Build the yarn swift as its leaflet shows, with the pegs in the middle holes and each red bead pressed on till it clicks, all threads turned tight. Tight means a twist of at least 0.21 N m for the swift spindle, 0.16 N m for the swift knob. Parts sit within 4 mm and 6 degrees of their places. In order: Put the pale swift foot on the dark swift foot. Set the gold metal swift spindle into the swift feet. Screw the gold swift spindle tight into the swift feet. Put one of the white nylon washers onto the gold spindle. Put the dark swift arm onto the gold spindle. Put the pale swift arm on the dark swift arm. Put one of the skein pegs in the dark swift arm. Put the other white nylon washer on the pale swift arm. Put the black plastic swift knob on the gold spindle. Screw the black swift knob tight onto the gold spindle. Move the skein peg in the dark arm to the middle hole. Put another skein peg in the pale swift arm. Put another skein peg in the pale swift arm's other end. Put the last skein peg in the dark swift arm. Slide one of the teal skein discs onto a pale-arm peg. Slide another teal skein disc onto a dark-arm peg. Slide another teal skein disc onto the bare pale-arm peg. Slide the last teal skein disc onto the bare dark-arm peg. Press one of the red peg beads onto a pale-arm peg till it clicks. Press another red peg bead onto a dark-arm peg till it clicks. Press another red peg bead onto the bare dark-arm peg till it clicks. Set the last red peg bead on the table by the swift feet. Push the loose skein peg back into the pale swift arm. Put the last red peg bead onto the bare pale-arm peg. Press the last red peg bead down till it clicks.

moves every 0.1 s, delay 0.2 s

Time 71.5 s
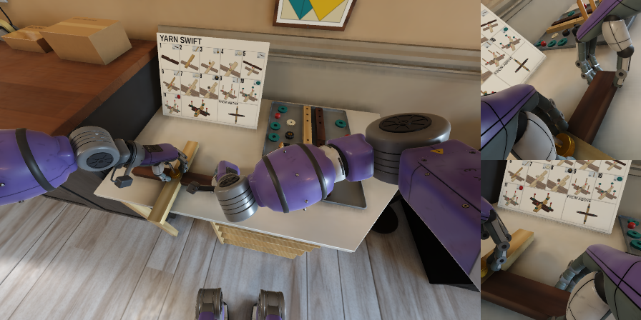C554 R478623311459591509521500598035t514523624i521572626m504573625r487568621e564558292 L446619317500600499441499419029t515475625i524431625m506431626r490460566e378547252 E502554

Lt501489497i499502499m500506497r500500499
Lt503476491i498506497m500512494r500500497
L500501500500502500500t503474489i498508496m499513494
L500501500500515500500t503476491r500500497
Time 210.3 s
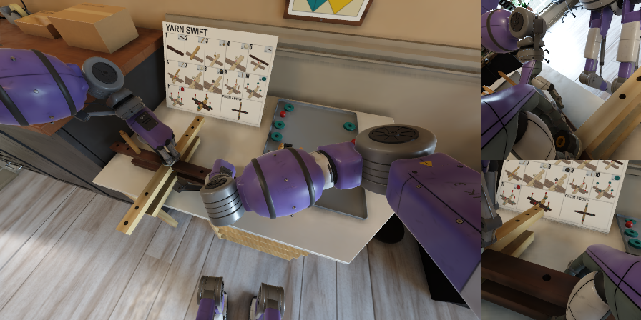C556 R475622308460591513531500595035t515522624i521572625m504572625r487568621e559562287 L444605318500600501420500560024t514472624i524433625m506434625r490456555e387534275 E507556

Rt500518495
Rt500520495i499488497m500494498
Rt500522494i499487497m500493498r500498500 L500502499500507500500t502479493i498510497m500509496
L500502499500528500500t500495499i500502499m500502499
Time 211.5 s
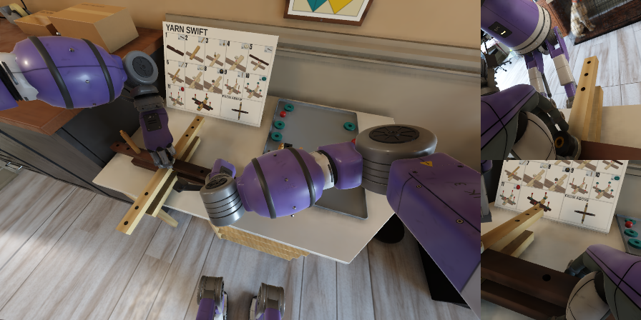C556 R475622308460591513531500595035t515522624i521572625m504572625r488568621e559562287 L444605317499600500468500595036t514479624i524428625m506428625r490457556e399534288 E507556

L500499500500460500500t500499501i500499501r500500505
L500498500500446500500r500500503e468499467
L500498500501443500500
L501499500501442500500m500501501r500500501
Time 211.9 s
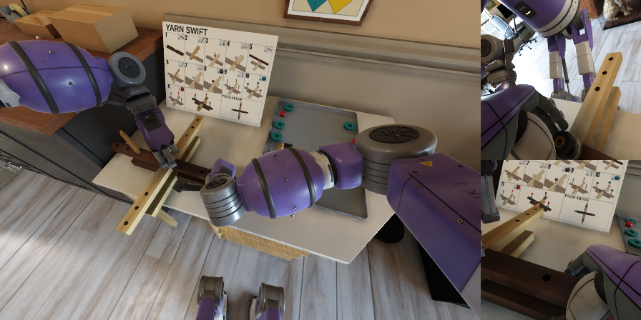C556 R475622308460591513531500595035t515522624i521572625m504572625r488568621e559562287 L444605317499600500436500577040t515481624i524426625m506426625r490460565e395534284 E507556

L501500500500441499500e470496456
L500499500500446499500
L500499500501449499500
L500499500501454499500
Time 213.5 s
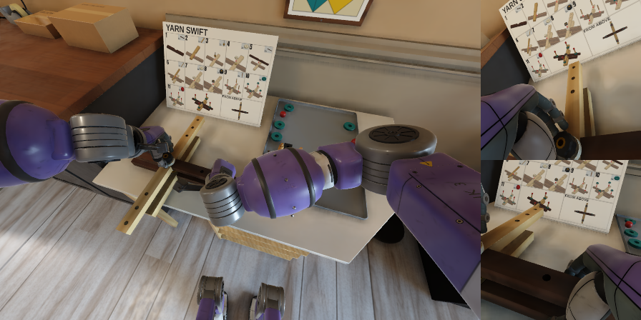C556 R475622308460591513531500595035t515522624i521572625m504572625r488568621e559562287 L444605318501600499521499402039t515480625i524426626m506426626r490459566e380535264 E507556

L500500501499441501500t500492500i499509500m500508500
L500501500499443501500i500507500m500506500e536510534
L500500499499461502500t501487497i500507498m500507498r500500499
L500499499499483502500t503474492i499512496m500511495r500500497
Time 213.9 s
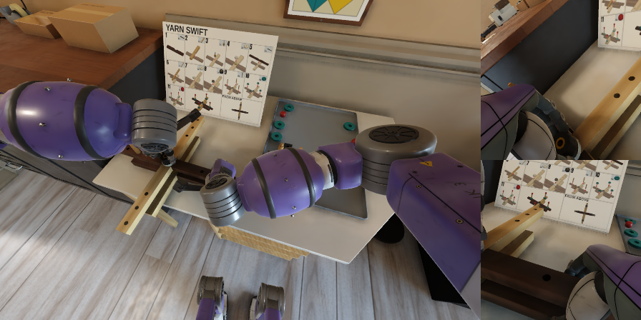C556 R475622308460591513531500595035t515522624i521572625m504572625r488568621e559562287 L444605318502600501586499449030t515476625i523432626m506431626r490459566e394540282 E507556

Lt506463484i497518493m499517492
L500499500499501500500t505470489i498515495m499514494r500500497
L500500501500518500500t504474491i498514496m500511496r500500497e491488495
L499500501500540500500
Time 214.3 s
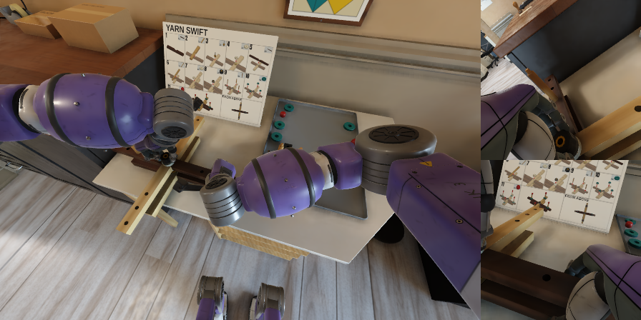C556 R475622308460591513531500595035t515522624i521572625m504572625r488568621e559562287 L444605318500600500596500472024t514472624i524433625m506434625r490459563e400542288 E507556

L499501500500553500500r500500497
L500502500500558500500t504471489i497515495m500512495r500499497
L500502500500559500500t505468487i497516494m499514494
L500501500500559500500t505467486i497517494r500499497
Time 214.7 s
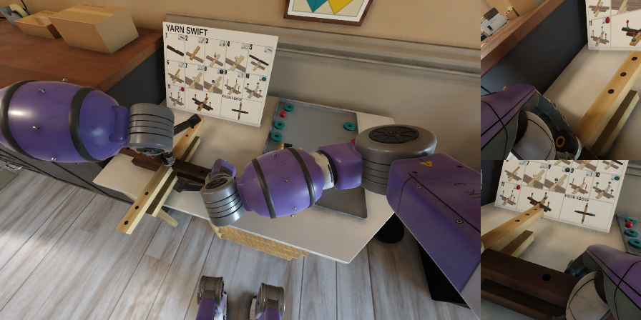C556 R475622308460591513531500595035t515522624i521572625m504572625r488568621e559562287 L444605318500600500566500425024t515473624i524433625m506434625r490459560e393538282 E507556

L500501500500557499500
L500502500500555499500t505467486i498518494m500514494r500499498
L500502500500549499500
L501501500500543499500
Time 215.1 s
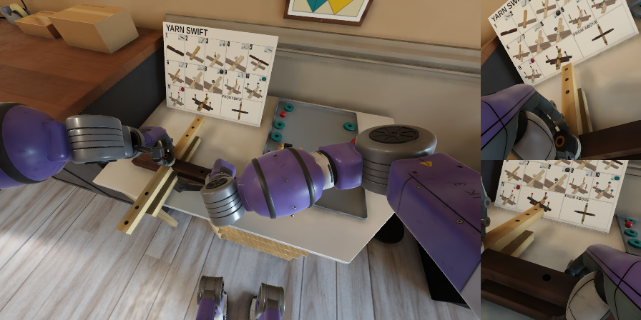C556 R475622308460591513531500595035t515522624i521572625m504572625r488568621e559562287 L444605318499600499491499400024t515472624i523433625m505434624r490458557e379535262 E507556

L501501500500539499500
L501502500500537499500
L501501500500536499500e502495508
L501501500500536499500
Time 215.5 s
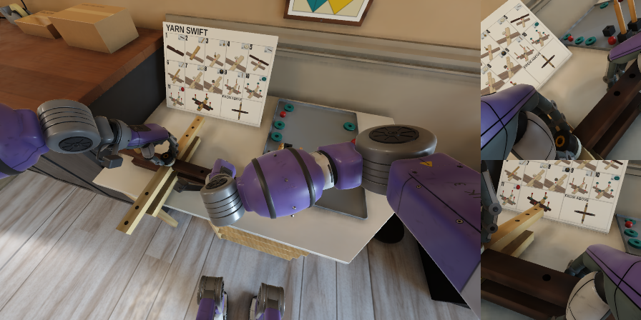C556 R475622308460591513531500595035t515522624i521572625m504572625r488568621e559562287 L444606318499600500437499423023t516472624i525433625m506434624r490457556e375534253 E507556

L501501500500538500500t503468487m500514495r500499500
L501502499499542500500
L501501499499546499500e514507529
L501501499499550499500
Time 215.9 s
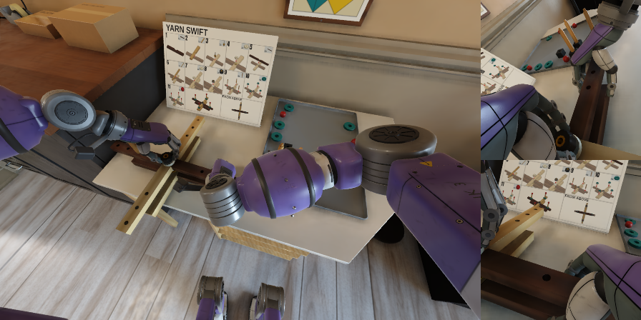C556 R475622308460591513531500595035t515522624i521572625m504572625r488568621e559562287 L444605318499600501406499465023t516472624i525433625m506434624r490457556e377532257 E507556

Rr501498500 L501501499499555499500
L501501499499559500500t502469488m500513495
L501501499499559500500t501473490i497515496m500511496e532503542
L501501499500558500500t500488497i499506499m500505499
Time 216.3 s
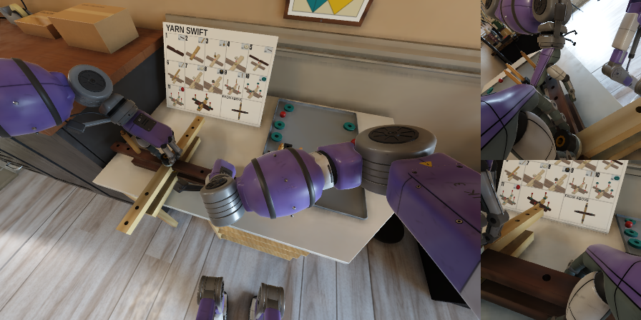C556 R475622308460591513531500595035t515522624i521572625m504572625r488568622e559563287 L444606318500600500407500536023t516472624i525433625m506434625r490457556e383535270 E507556

L501501499500558501500t501500500i500499500m500499500e534499535
L501501499499540501500t500501500
L500501499499518501500t500501500i500498500m500498500
Lt499501500i500498500m500497500
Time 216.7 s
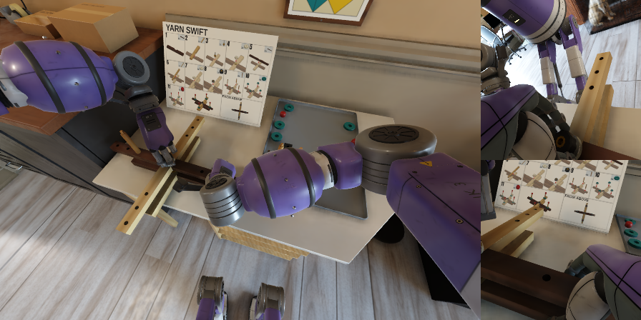C556 R475622308460591513531500595035t515522624i521572625m504572625r488568622e559562287 L444605318501600501461499592027t517475624i524432625m505434625r490457556e396535285 E507556

Lt499504500i500496500m500495500
Lt499506499i500495500m500493500r500502504
Li499497500m501496500r500501505
L500500500500497500500t499502500r500501505
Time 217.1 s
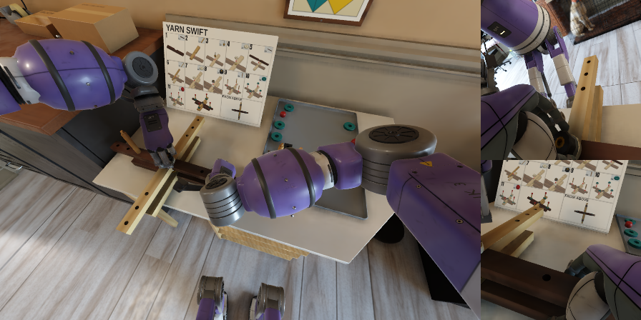C556 R475622308460591513531500595035t515522624i521572625m504572625r488568622e559562287 L444606317500600500468500595035t516478624i525428625m506428625r490457557e399535287 E507556

L500500500500479500500r500501505
L500499500500458500500r500501505e476499477
L499498500500445500500r500502504
L500498500500443500500
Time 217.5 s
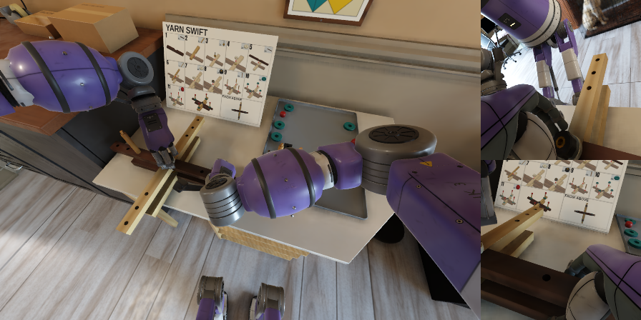C556 R475622308460591513531500595035t515522624i521572625m504572625r488568622e559562287 L444606317500600500450500587039t515481624i524427625m506426625r490459563e397536286 E507556

L500499500500442499500e468496458
L500499500500441499500
L500499500501444499500
L500500500501448500500
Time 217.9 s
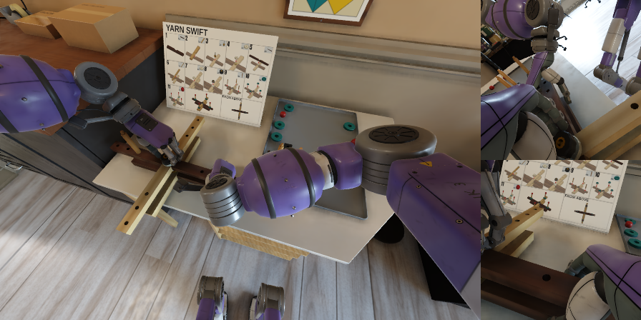C556 R475622308460591513531500595035t515522624i521572625m504572625r488568622e559562287 L444605318499600500403499525039t515481624i524427625m507426625r490460566e385535272 E507556

L500500500501452500500
L500499500501457499500
L501499500501462499500
L501500500500463499500
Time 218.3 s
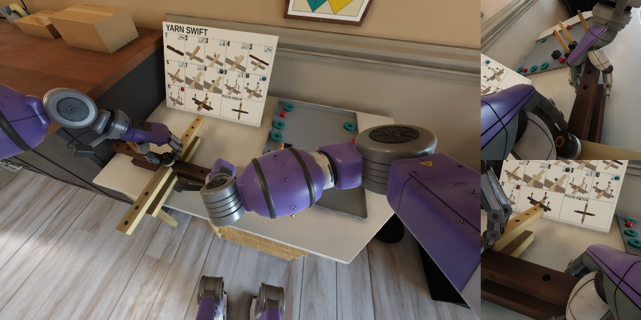C556 R475622308460591513531500595035t515522624i521572625m504572625r488568622e559562287 L444605317498600499411498455039t515481624i524427625m507426625r490460566e377534257 E507556

L501500500500463499500
L500499500501462500500
L500499501501460500500
L500500501501454500500e510504523
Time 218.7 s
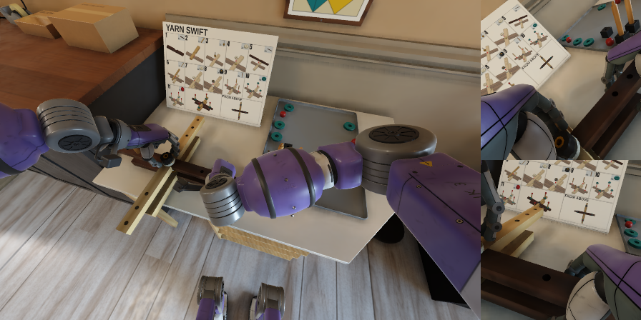C556 R475622308460591513531500595035t515522624i521572625m504572625r488568622e559562287 L444605317500600499451499413039t515481624i524427625m507426625r490460566e375534253 E507556

L500500501500449500500
L500499502501445500500
L500500501500443501500e531511552
L500500500500441501500
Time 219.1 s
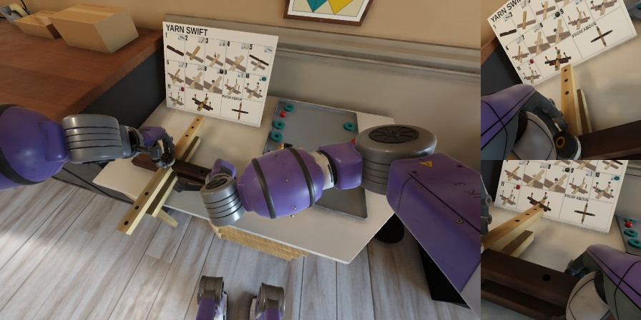C556 R475622308460591513531500595035t515522624i521572625m504572625r488568622e559562287 L444605318501600499509499400039t515481624i524427625m507426625r490460566e378536260 E507556

Rm499493497 L500500500499441501500t500496500i500503500m500503500e539512547
L500501499499442501500t500490500i500509500m500509500
L500500500499449502500e533504531
L501500499499470502500t501490498i500505499m500504499r500499499
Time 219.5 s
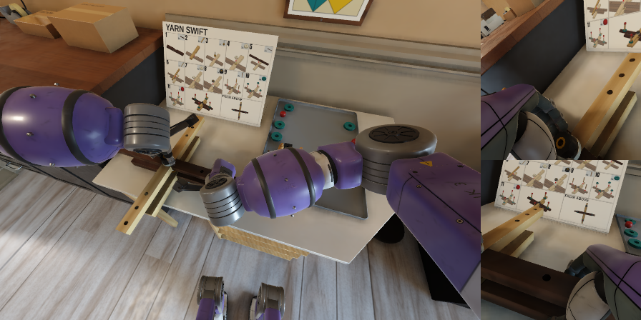C556 R475622308460591513531500595035t515522624i521572625m504572625r488568622e559562287 L444605318502600501580499439036t515479624i524428625m507428625r490460566e391541279 E507556

L500500500499489501500t503478493i499508497m499508496r500500497
Rt500523494m501492498r500497499 Lt505466486i498514495m499514493
Rt499519495i500489497m501494498r500498499 L500500500499507500500i498515495r500500497
Rt499516496i500490498 L499500500499527500500t505466486i497518495m499516494r500500497e487491490
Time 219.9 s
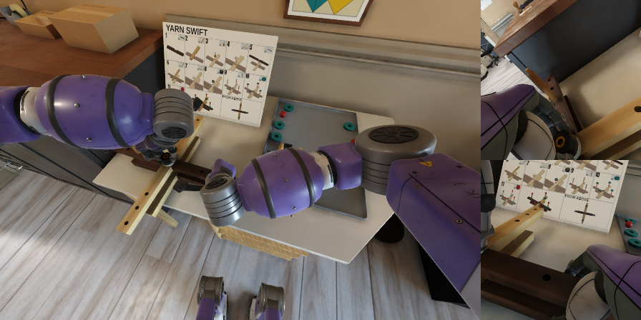C556 R475622308460591513531500595035t515522624i521572625m503572624r488568622e559563287 L444605318500600501596500472025t514473624i524433625m506433624r490460564e400542288 E507556

L499501500500547500500i497518494
Rt499519496i499489498r501499500 L499501500500556500500t505467486m500516494r500500497
Rt499522494i499487497m500493498r501498500 L499502500500559500500r500499497
Rt500525493i499485496m500492497 L500502500500559500500
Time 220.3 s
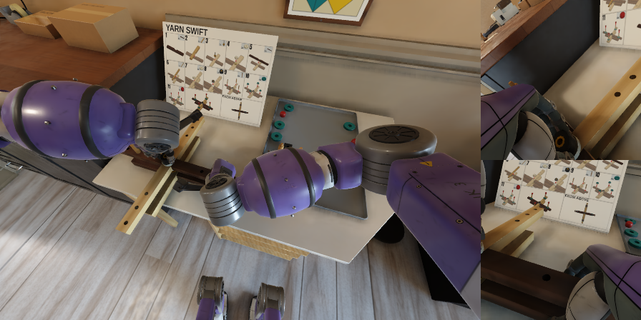C556 R475622308460591513531500595035t515522624i522572625m504572624r488568621e559562287 L444605318500600500575500434024t515472624i523433625m505434624r490460561e395540283 E507556

Rt500524493 L500502500500558500500
Ri500486497m500492498 L500502500500557500500m500514494r500499498
L500502500499554499500
L500502500500547499500
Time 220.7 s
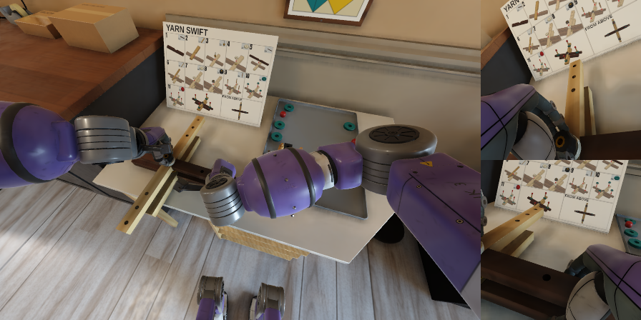C556 R475622308460591513531500595035t515522624i521572625m504572624r488568622e559562287 L444605318499600500503500400024t515472624i523433625m506434624r490459558e380536265 E507556

Rt499523494 L500502500500542499500r500499499
L501502499500538499500
Rt499521495i499487497 L501502500500536499500
L500502500500535499500e503496510
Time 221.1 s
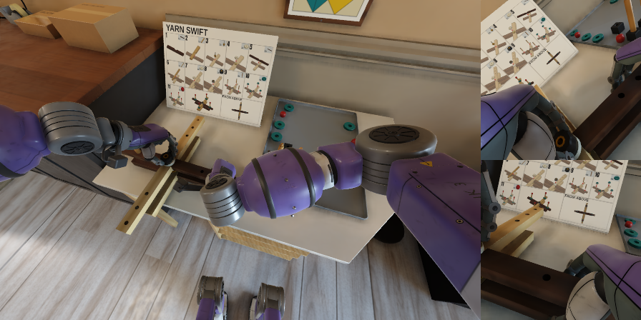C556 R475622308460591513531500595035t515522624i522572625m504572625r488568622e559562287 L444605318499600500442499419024t515472624i523433625m506434624r490458556e375534253 E507556

Rt499520495i499488497m500493498 L501502500499535500500
L500502500499539500500
L501502500499544499500
L501502500500548499500
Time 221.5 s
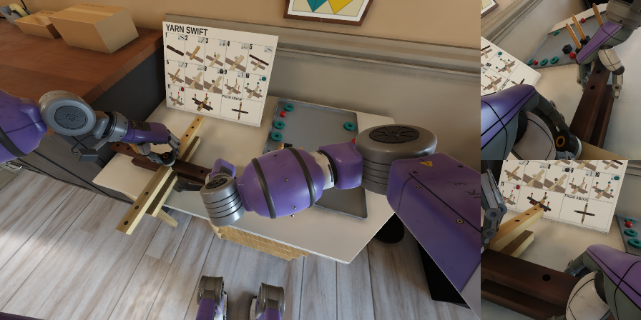C556 R475622308460591513531500595035t515522624i522572625m504572625r488568622e559562287 L444605318499600500410499456024t515472624i523433625m506434624r490457556e376533256 E507556

L501502499500553499500
L501502499499556500500e526503542
L501502499499558500500
L501502499499558500500t501477493i499512497m499510497e534500542
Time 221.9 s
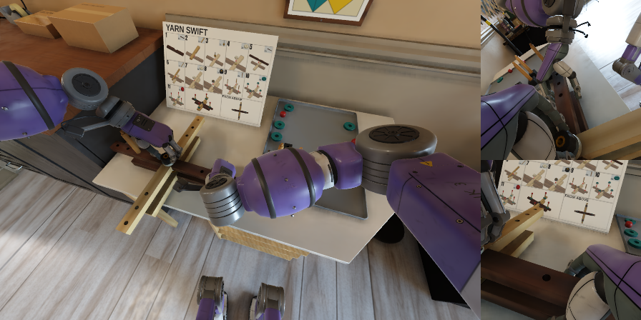C556 R475622308460591513531500595035t515522624i522572625m503572625r488568622e559562287 L444605318500600501403500524024t515472624i523433625m506434624r490457556e382534267 E507556

L501502499499558500500t500495499i500503500m500502500
L501501499499552500500t500501500i500499500m500499500
L500502499499531500500t500501500i500498500m501498500
L500502500t500501500i500498500m500498500
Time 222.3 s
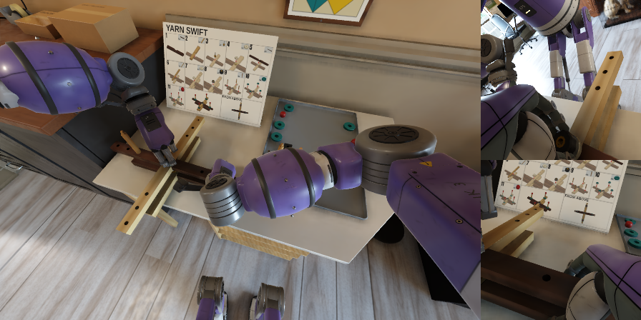C556 R475622308460591513531500595035t515522624i522572625m503572625r488568622e559563287 L444606318500600501458500591027t515475624i523433625m506434625r490457556e397535286 E507556

L500501500t500501500i500497500m500497500
Lt500506500i500494500m500494500r500501502
Lt500506499i500496500m500494500r500501505
Lt500504500m500497500r500501505
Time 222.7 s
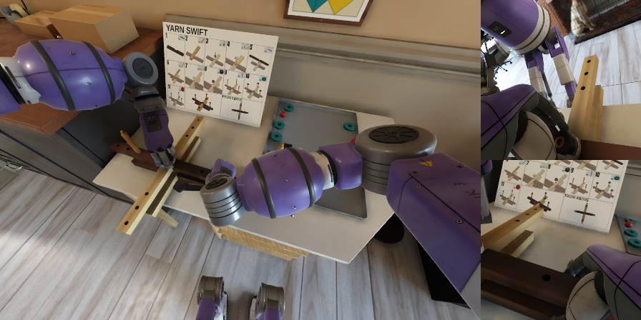C556 R475622308460591513531500595035t515522624i522572625m503572625r488568622e559562287 L444606318500600500467500595031t515476624i523430625m506431625r490457556e399535288 E507556

L501500500t500501500r500501506
Lr500501505
Lt500499500r500501504
Lr500501503
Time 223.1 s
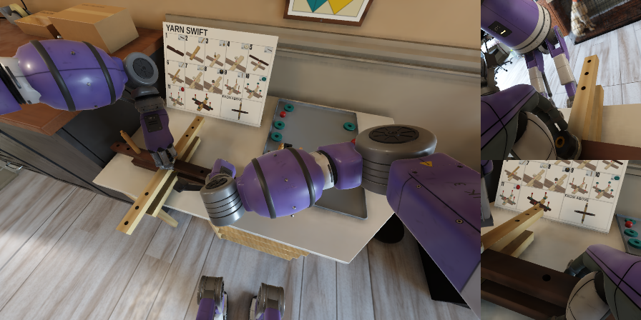C556 R475622308460591513531500595035t515522624i522572625m503572625r488568622e559562287 L444606318500600500467500595040t515481624i523426625m506426625r490459562e399535288 E507556

hold
Lr500500501
L500499500500484500500e493496495
L500499500500462500500
L499498500500447500500
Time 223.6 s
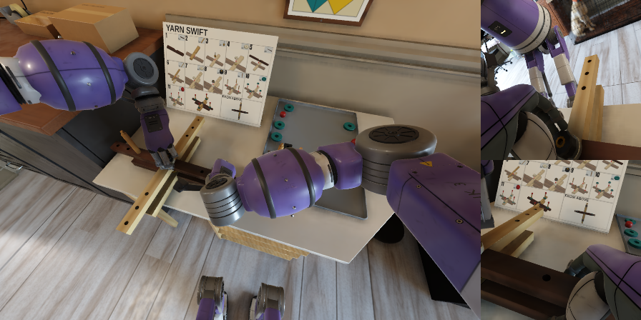C556 R475622308460591513531500595035t515522624i522572625m503572625r488568622e559562287 L444606318500600500467500595039t515481624i523426625m506427625r490460566e399535288 E507556

L499498500500443500500e467498463
L500499500500441500500
L500499500500441500500
L500500499500445499500
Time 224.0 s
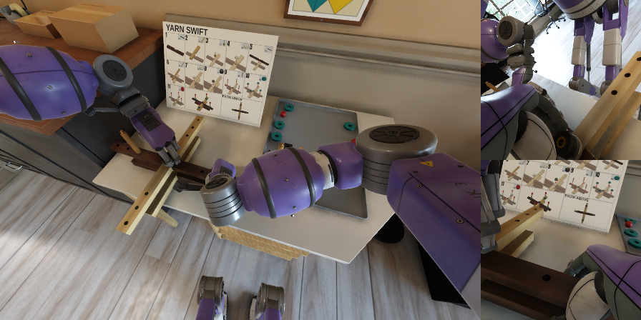C556 R475622308460591513531500595035t515522624i522572625m503572625r488568622e559562287 L444605318499600500417499556039t515481624i523426625m506427625r490460566e389534277 E507556

L500500499501450499500
L500500500501454499500
L500499500501458499500
L500500499500462500500
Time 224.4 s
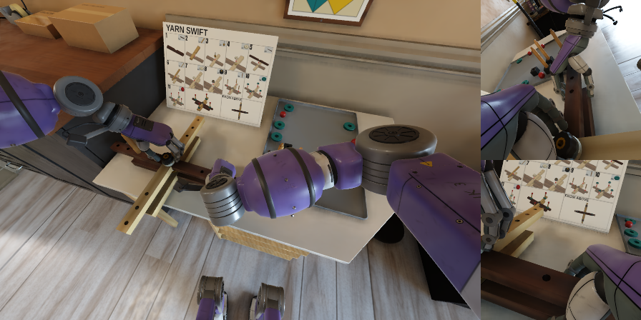C556 R475622308460591513531500595035t515522624i522572625m503572625r488568622e559562287 L444606318499600499402499482039t515481624i523426625m506427625r490460566e378534261 E507556

L501500500500464500500
L501500500500464500500
L500499500501464500500
L500499501501463500500
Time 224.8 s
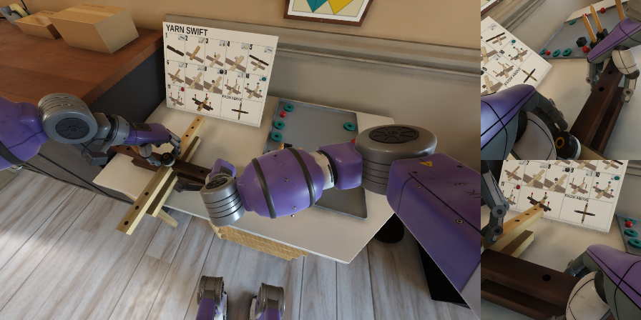C556 R475622308460591513531500595035t515522624i522572625m503572625r488568622e559562287 L444606317499600499427499432039t515481624i523426625m506427625r490460566e375534254 E507556

L500500501501458500500e506501517
L500500501501452500500
L500499502501446500500
L500501501500444500500
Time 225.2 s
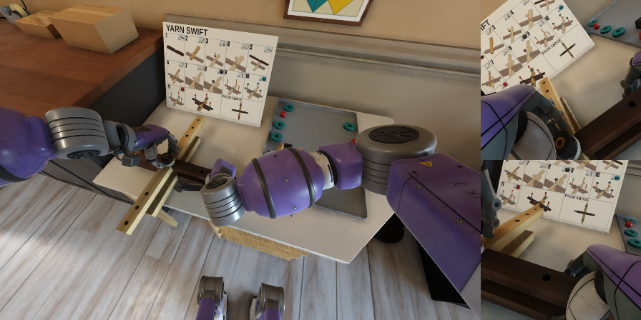C556 R475622308460591513531500595035t515522624i522572625m503572625r488568622e559562287 L444606317499600499472499404039t515481624i523426625m506427625r490460566e376535256 E507556

L500500501500441500500e535510553
L500500500500441501500t500499500
L500500500499442502500t500494500i500506500m500506500e540511544
L500501499498443501500t500488500i500511500m500511500e537510535
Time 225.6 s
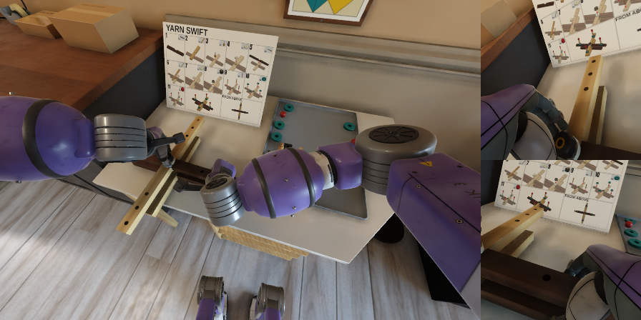C556 R475622308460591513531500595035t515522624i522572625m503572625r488568622e559562287 L444605318501600500548499412039t515481624i523426625m506427625r490460566e386538273 E507556

L501500499499459501500t500491500i500508500m500508500
L501500499499480501500t501491498i500503499m500503499r500500499
Lt503478493i499508497m499509496r500500497
Lt505468487i498514495m499514493e501496502
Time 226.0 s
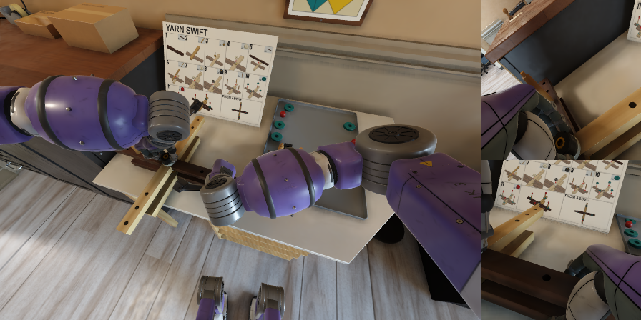C556 R475622308460591513531500595035t515522624i522572625m503572625r488568622e559562287 L444605318501600501595500468027t514475625i524433626m506432626r490460566e399542287 E507556

L500500500500516500500t503478492i498510497m499511495r500500497e494488497
L499501500500539500500t503476492i498513496m500513495r500500497
L499501500500553500500i498514496m500514495
L500502500500558500500t502472490i499515496m500515495r500500497
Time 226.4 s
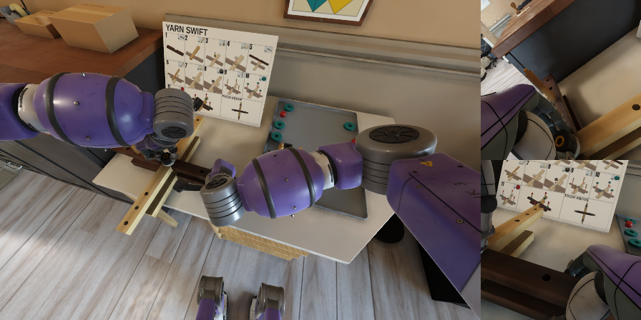C556 R475622307460591513531500595035t515522624i522572625m503572625r488568622e559562287 L444605318500600500594500465025t516472624i523433625m506432625r490460563e399540287 E507556

L500502500500558500500t503468487i498516495m500516494r500500497
L500502500500559500500t503465486i498517495
L500502500500557500500m499517493r500499497
L500502500500554499500
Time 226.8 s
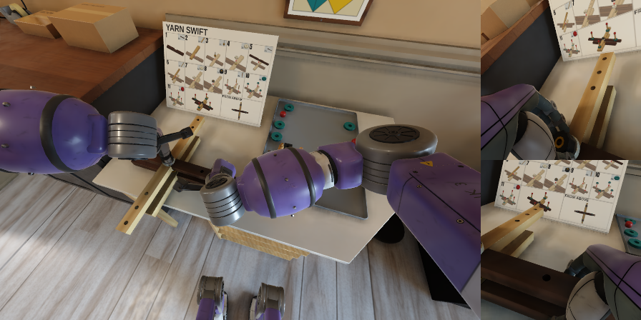C556 R475622308460591513531500595035t515522624i522572625m503572625r488568622e559562287 L445605318500600500542500409024t515473624i524434625m506433625r490460560e385536273 E507556

L499502500499551499500i498516495
L499502500500544499500i498515495r500499499e492492482
L499502500500539499500
L499502501500535499500t505467487m500515494r500498499
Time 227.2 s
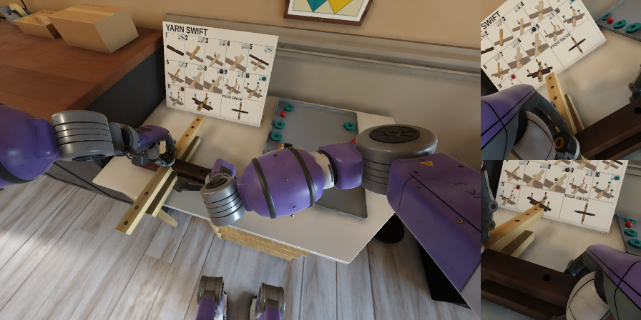C556 R475622308460591513531500595035t515522624i522572625m503572625r488568622e559562287 L445605317499600499467499406024t514473624i523435625m505434625r490459557e376534256 E507556

L499502501500535499500
L500502501500535499500
L500502501499537499500
L500502501499541500500
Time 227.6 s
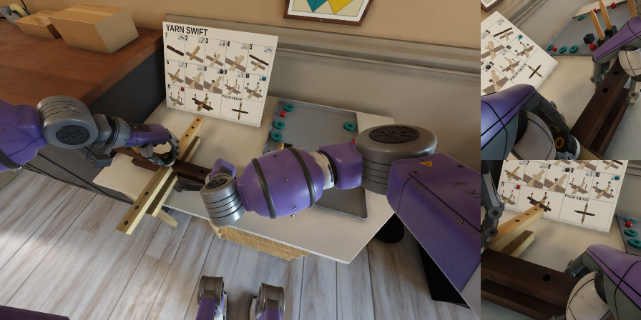C556 R475622308460591513531500595035t515522624i522572625m503572625r488568622e559562287 L444606317499600500424499435024t515473624i523435625m505434625r490457556e375532254 E507556

L500502501499545500500e512507526
L501502501499549499500
L501502501499555499500
L501502501499558499500
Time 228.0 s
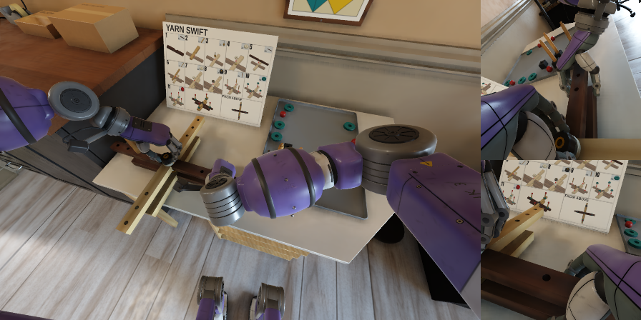C556 R475622308460591513531500595035t515522624i522572625m503572625r488568622e559562287 L444606317499600500401499486024t516473624i523435625m505434625r490457556e379533262 E507556

L501502501499558500500t501470489i498513496m500513495e532503542
L502502500499558500500t500486496i499506498m500506498
L502502500499557500500t500501500i500499500m500499500e535500536
L502502500499543500500
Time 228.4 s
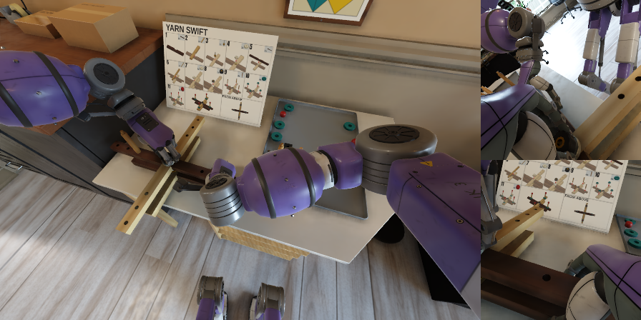C556 R475622308460591513531500595035t515522624i522572625m503572625r488568622e559562287 L444605317500600500421500562024t516473624i523434625m505434625r490457556e389535278 E507556

L501501500499519500500t500501500i500498500m500498500
L500501500t499501500i500498500m500497500
L500500500500501500500t499503500i500497500m500496500
L501500500t499506499i500494500m500494500r500502504
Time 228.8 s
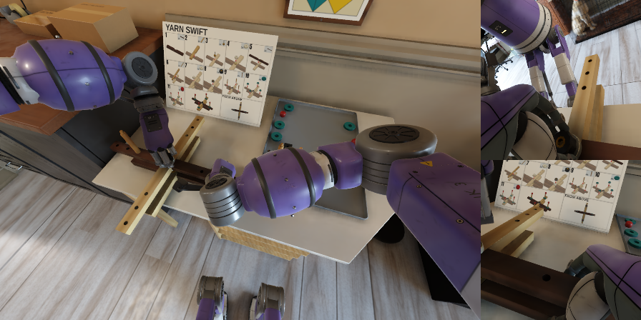C556 R475622307460591513531500595035t515522624i522572625m503572625r488568622e559562287 L444606317500600500467500594029t517476624i523432625m505433625r490457556e398535287 E507556

Lt499504500i500496500r500503506
L500500500500491500500t499502500r500502507
Rt498520495i499488497m501494498 L500499500500470500500r500501506
L500499500500451500500m501500500r500500504e473498474
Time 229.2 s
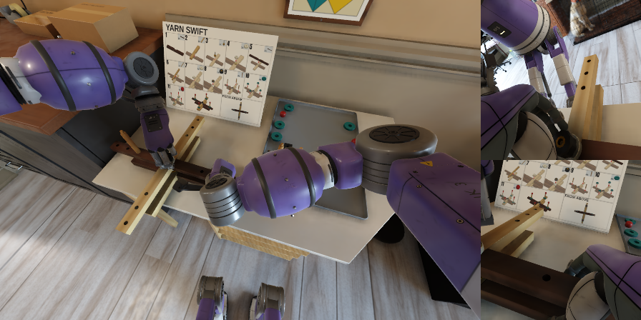C556 R475622308460591513531500595035t515522624i522572625m503572625r488568622e559562287 L444606318500600500468500595039t516481624i523427625m506427625r490459559e399535288 E507556

L499498500500444500500t500499500r500500503
L500498500500442500500
L500499499500441500500
L500500500500442499500m500500501
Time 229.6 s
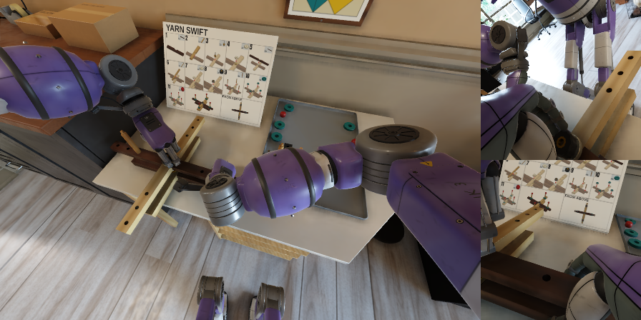C556 R475622308460591513531500595035t514522624i521572625m504572625r488568622e559562287 L444606318499600500422499563039t515481624i523427625m506426625r490459565e390535279 E507556

L499500500501447499500e478494461
L499500500501452499500
L500499500501456499500
L501499499500461499500
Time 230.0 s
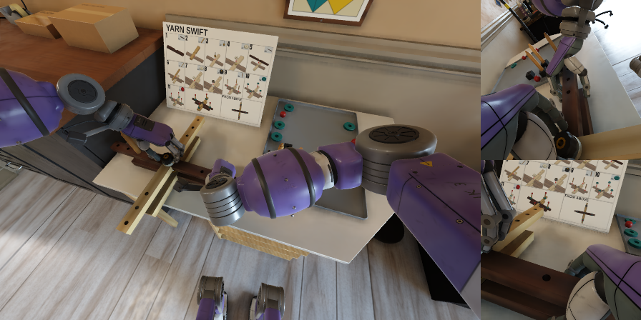C556 R475622308460591513531500595035t514522624i521572625m504572625r488568622e559562287 L444606318499600499401499488039t515480624i523427625m506426625r490459566e379534262 E507556

L501500499500463500500
L501500500500463500500
L501500500501462500500
L501499501501461500500
